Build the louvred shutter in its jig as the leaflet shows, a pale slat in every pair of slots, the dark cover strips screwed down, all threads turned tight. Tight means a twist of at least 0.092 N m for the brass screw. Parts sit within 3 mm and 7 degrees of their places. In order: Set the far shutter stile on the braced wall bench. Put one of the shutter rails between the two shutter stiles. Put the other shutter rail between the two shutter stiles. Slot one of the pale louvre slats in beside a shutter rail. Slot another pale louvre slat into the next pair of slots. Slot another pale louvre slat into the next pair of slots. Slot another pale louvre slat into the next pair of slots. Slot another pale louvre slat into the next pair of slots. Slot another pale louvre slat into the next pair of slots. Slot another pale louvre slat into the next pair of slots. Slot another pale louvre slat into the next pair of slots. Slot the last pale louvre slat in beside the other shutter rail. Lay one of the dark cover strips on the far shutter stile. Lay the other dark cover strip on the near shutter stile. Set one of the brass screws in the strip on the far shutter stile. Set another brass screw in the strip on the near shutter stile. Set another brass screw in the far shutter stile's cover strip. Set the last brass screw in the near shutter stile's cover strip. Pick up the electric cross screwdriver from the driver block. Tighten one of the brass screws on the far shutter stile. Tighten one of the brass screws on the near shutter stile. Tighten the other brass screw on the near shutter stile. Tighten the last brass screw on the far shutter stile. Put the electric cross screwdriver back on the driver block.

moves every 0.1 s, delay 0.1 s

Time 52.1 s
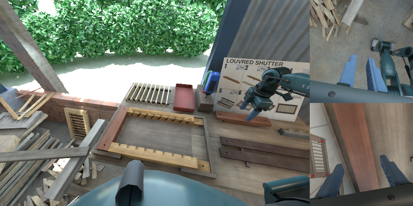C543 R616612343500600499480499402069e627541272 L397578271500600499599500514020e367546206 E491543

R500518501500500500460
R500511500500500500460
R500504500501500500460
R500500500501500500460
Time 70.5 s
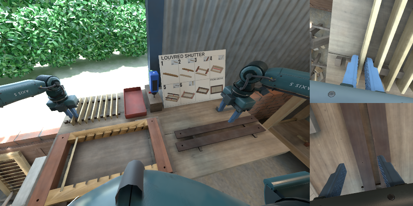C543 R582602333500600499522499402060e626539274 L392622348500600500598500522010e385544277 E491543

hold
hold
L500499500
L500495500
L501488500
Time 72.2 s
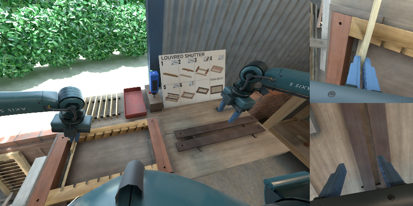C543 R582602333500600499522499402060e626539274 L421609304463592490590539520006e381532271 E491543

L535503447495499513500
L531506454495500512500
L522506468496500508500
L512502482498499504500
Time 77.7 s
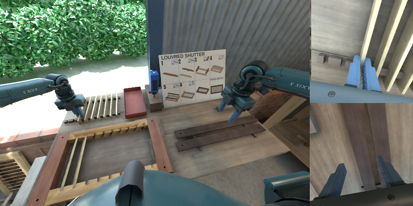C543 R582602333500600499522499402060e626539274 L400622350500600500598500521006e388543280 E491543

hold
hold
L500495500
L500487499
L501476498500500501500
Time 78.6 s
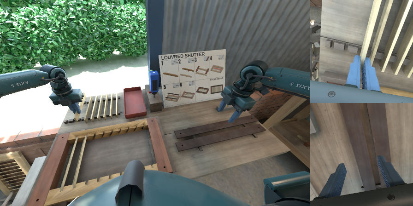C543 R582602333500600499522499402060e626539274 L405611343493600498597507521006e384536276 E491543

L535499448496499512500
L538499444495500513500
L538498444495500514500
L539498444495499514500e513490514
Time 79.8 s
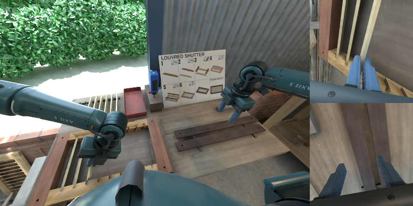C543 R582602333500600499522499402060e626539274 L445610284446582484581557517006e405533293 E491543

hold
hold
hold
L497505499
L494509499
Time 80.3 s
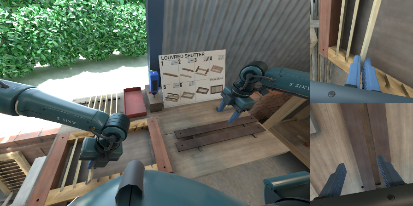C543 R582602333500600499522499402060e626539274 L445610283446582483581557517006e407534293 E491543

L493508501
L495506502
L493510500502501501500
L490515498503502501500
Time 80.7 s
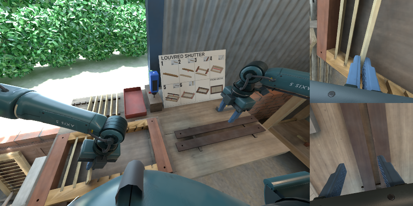C543 R582602333500600499522499402060e626539274 L443614283446582483581557517006e405535293 E491543

L488517497
L489516497502501500500
L493510498
hold
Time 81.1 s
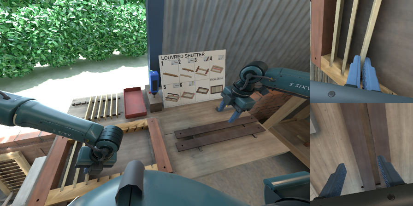C543 R582602333500600499522499402060e626539274 L438621282445582488581557517006e403539292 E491543

L500501500
L500500500
L500500500500500501510
L500500500500500500508
Le503496501
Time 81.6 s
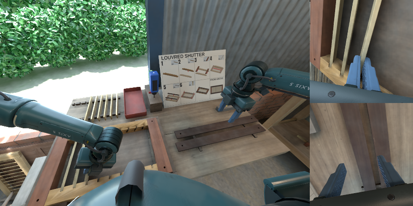C543 R582602333500600499522499402060e626539274 L438621282444582488580557517010e403539292 E491543

hold
L501498500
L506491502
L510484505
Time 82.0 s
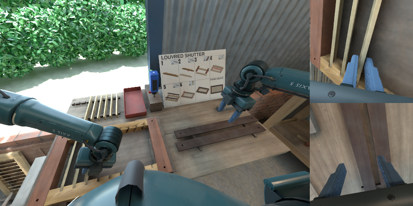C543 R582602333500600499522499402060e626539274 L438620281445582487580557517014e403537292 E491543

L508481513501500498500
L500484523501500495500
L486490538502500491500
L475496550503500487506
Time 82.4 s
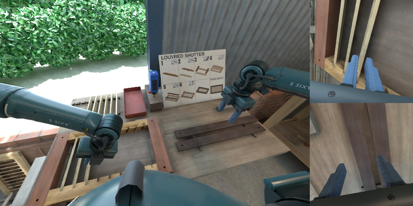C543 R582602333500600499522499402060e626539274 L440613289449585488583553518014e402533291 E491543

L469499558503500485500
L467499561503500485500
L467498562504500485500
L467498562504500485500e487502487
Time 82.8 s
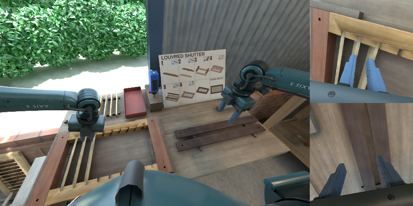C543 R582602333500600499522499402060e626539274 L428612313467594491592534520020e389531280 E491543

L467499561504500485500
L468499561505500485500
L470505557504500486500
L474510551504501487500
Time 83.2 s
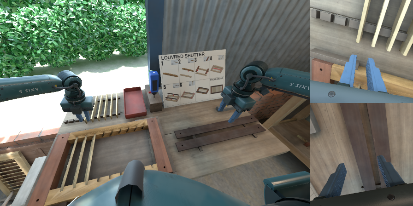C543 R582602333500600499522499402060e626539274 L414612338488599497597512522020e385534277 E491543

L483509536503501491500
L491504520502500495500
L498501508
hold
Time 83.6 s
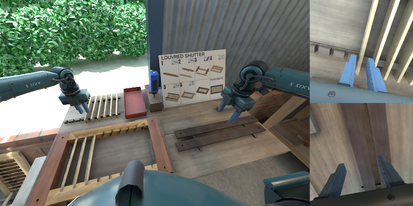C543 R582602333500600499522499402060e626539274 L408615351500600499598500522020e389540281 E491543

hold
hold
hold
L500507501
L500513501
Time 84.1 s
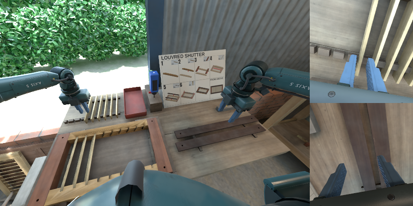C543 R582602333500600499522499402060e626539274 L408615351500600499598500522020e389540282 E491543

L500517500
L500516500500500500480
L500511500
hold
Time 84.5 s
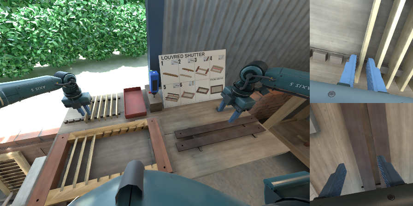C543 R582602333500600499522499402060e626539274 L408621351500600499598500521020e390543282 E491543

hold
hold
hold
L500499500
L500494500
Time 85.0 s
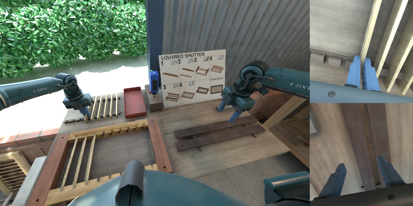C543 R582602333500600499522499402060e626539274 L408622352500600499598500522006e391544283 E491543

L501487499
L502476498
L504469494500500501500
L513477482499500505500e493479492
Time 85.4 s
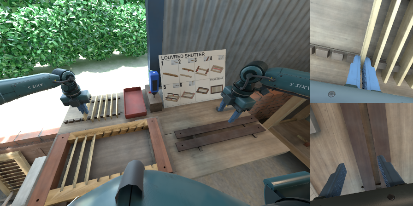C543 R582602333500600499522499402060e626539274 L408615351500600500598500522006e389541282 E491543

L522490468497500508500
L532497456496500511500
L536498449495499513500
L539498445495499514500
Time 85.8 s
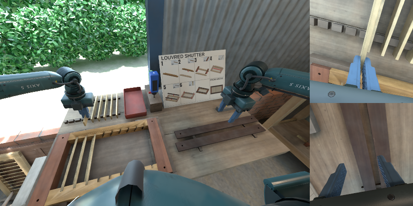C543 R582602333500600499522499402060e626539274 L418611337487599496597514521006e387534278 E491543

L540499444495500514500
L540499444495500514500
L540498445495500514500e527491522
L541498445495499514500
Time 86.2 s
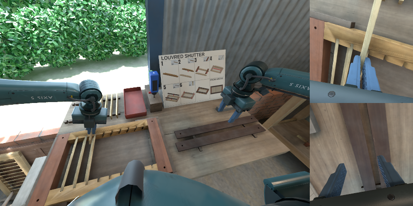C543 R582602333500600499522499402060e626539274 L434610314467594491592534520006e391530282 E491543

L540498445495499514500
L538502448495499513500
L533506454495500511500
L524506468496500508500
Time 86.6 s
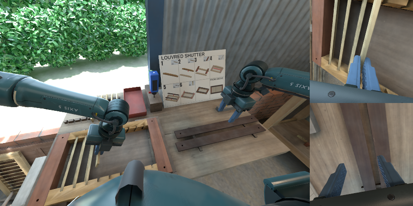C543 R582602333500600499522499402060e626539274 L450609292450585485583552518006e407529293 E491543

L513503482
L506500493
L502500498500500500500
hold
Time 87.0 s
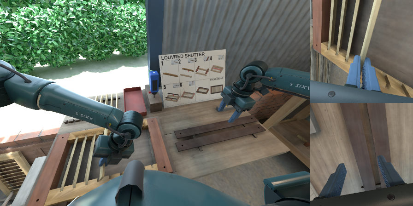C543 R582602333500600499522499402060e626539274 L455610285446582483581557517006e416533298 E491543

hold
L500500500
hold
L500501500
L497505499
L494509499499499501500
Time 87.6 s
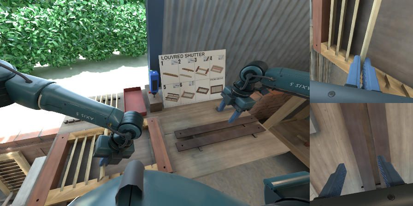C543 R582602333500600499522499402060e626539274 L455611285446582483581557517006e417533298 E491543

L493508500
L494507502
L493509501502501500500
L490514499503502500500
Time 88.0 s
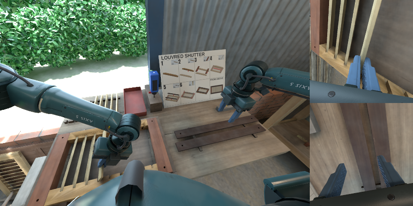C543 R582602333500600499522499402060e626539274 L452614285445582482580558517006e415535297 E491543

L488517497503502501500
L489517497
L493511498501501500500
hold
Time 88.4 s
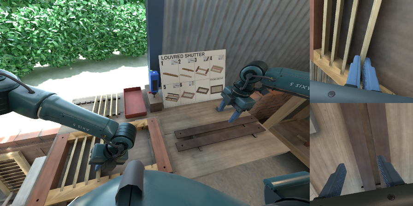C543 R582602333500600499522499402060e626539274 L448621284444582486580558517006e413538297 E491543

L500500500500500500500
L500500500
L500500500500500500510
L500500499500500500508
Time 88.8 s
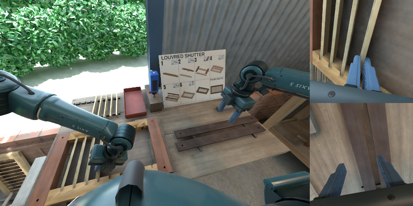C543 R582602333500600499522499402060e626539274 L447621284444582487580558517006e413538297 E491543

hold
L500500500
L501498501
L506491502
L510484504
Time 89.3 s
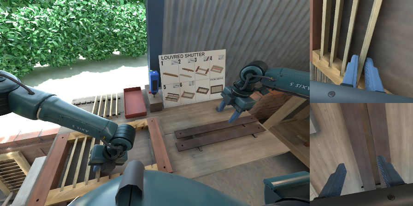C543 R582602333500600499522499402060e626539274 L447621284444582487580558517014e413538297 E491543

L507481513501500498500
L500484523501500495500e489483494
L486490538502500490500
L474496551503500487506
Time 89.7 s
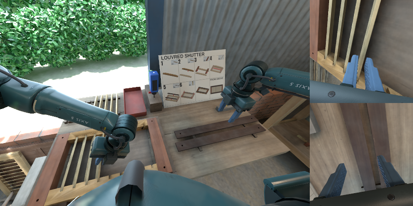C543 R582602333500600499522499402060e626539274 L450614289447584487582555518014e412533296 E491543

L467499558504500485500
L466499560504500485500
L466498561504500485500
L466498562504500485500
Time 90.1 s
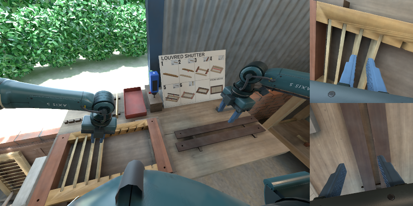C543 R582602333500600499522499402060e626539274 L438613312465593491591536520020e396531286 E491543

L466498562504501484500
L467499561504501484500e495510497
L469504557504500486500e503512504
L473510551504500488500
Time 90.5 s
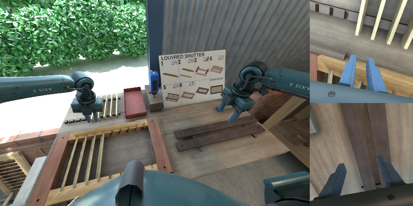C543 R582602333500600499522499402060e626539274 L424613337486599495597514521020e390535282 E491543

L482509536503500491500
L490504520502500495500
hold
L500500502
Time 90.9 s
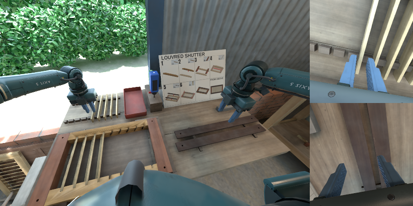C543 R582602333500600499522499402060e627539274 L416615353499600499598501522020e393539285 E491543

hold
hold
hold
L501507500
L501514501
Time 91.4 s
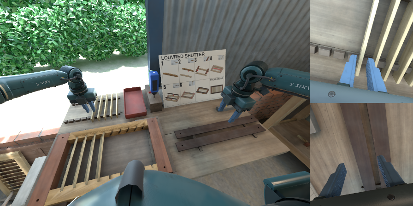C543 R582602333500600499522499402060e626539274 L416615353499600499598501522020e393540285 E491543

L500518501
L500516500500500499480
L500510500
hold
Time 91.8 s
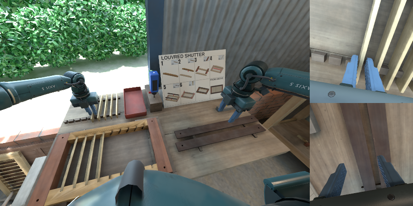C543 R582602333500600499522499402060e626539274 L416622353500600499598500522010e394543286 E491543

hold
L500499500
L500494500
L500487499
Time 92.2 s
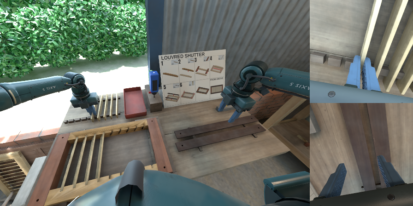C543 R582602333500600499522499402060e626539274 L416622353500600499598500522006e394543286 E491543

L501476498500500501500
L505470494500500502500
L514477482499500505500
L523489468497500508500
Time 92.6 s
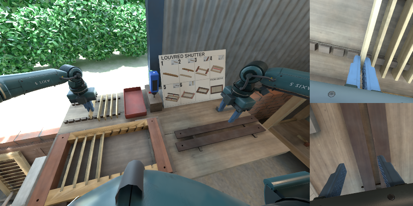C543 R582602333500600499522499402060e626539274 L417612352498600500598502522006e392539284 E491543

L532497456496500511500e499485498
L537499449495500513500e505482502
L541499445495500514500
L541499444495499514500
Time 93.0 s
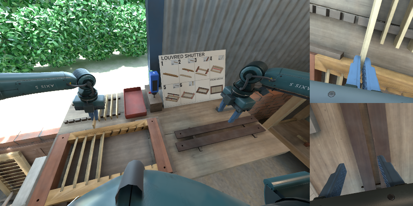C543 R582602333500600499522499402060e626539274 L430611333482598495596519521006e392532283 E491543

L541498445495499514500
L541498445495500514500
L542497445495500514500
L541498445495499513500
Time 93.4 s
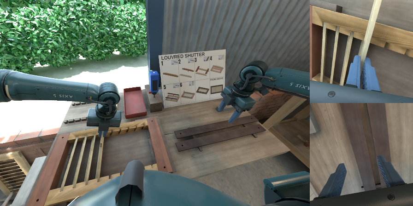C543 R582602333500600499522499402060e626539274 L447609310462592489590539520006e401529290 E491543

L539503448495499513500e551506524
L534507454495500511500e551509520
L524506468497500508500
L513502483498499504500
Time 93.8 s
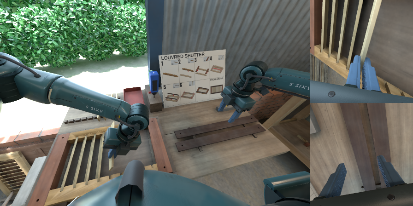C543 R582602333500600499522499402060e626539274 L462610289447583484582555517006e421530299 E491543

L505500494
L502500498
hold
hold
hold
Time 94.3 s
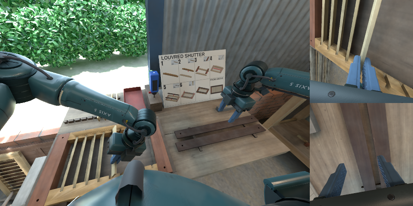C543 R582602333500600499522499402060e626539274 L464611287445582482580557517006e426532300 E491543

L497504500500501500500
L494508500501501501500
L494508501
L495507502
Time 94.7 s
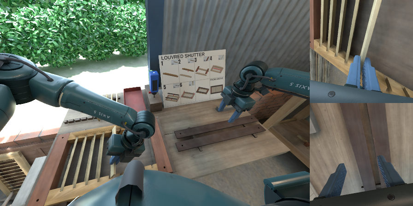C543 R582602333500600499522499402060e626539274 L462613287445582483580558517006e426533300 E491543

L493510500501501500500
L490514498502502500500
L488517497503502500500
L489517497
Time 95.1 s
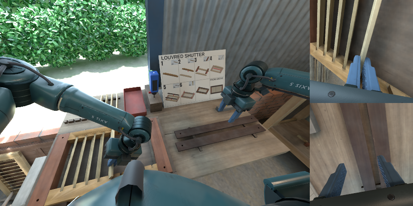C543 R582602333500600499522499402060e626539274 L459617286444582486580557517006e425534300 E491543

L492511498501501500500
hold
hold
hold
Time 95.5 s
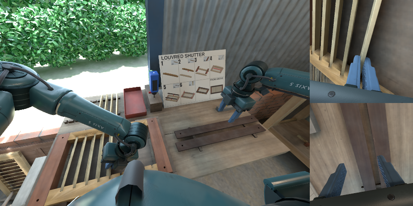C543 R582602333500600499522499402060e626539274 L457621286444582488581557517006e423537300 E491543

L500500500500500501510
L500500500500500501508
hold
hold
L504495501
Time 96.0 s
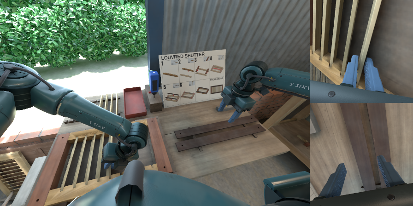C543 R582602333500600499522499402060e626539274 L457621285444582488580558517014e423537300 E491543

L509487502
L510481508500500498500
L504482517501500496500
L492487531502499493500
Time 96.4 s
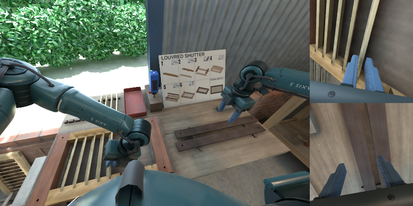C543 R582602333500600499522499402060e626539274 L459616287444582488581557516014e424534300 E491543

L478494545502499489500
L468497556503500486506
L465499559503500485500e456495478
L465499560504500485500
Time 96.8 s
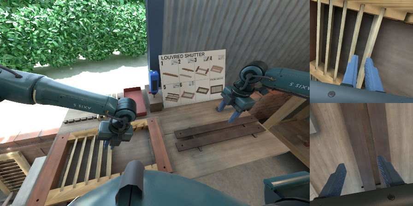C543 R582602333500600499522499402060e626539274 L452613304457590490588544519014e410530295 E491543

L465498561504500484500
L465498561504500484500
L465499561504500485500
L467502559504500486500
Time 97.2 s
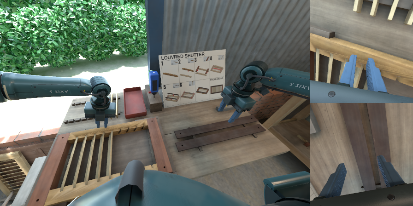C543 R582602333500600499522499402060e626539274 L438612329478597494595523521020e397532287 E491543

L469508555504500486500
L475511543503500489500
L485507527502501493500
L495502513
